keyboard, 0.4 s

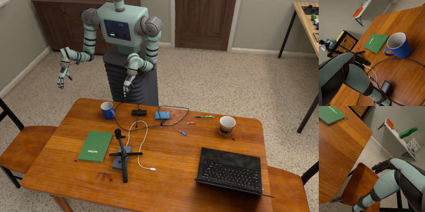R -674 988 1274, 0 100 0, -40 0 -92, 81, tips 13 -10 103, 18 89 104, 3 90 105. L -236 983 1165, 0 100 0, 40 0 92, 61, tips 13 10 103, 13 -89 104, 5 -37 63. Base. Camera 1151, -3 69 72, 100 4 0

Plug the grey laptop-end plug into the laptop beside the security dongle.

R> x10 index -3 0 0 middle 0 -40 -12
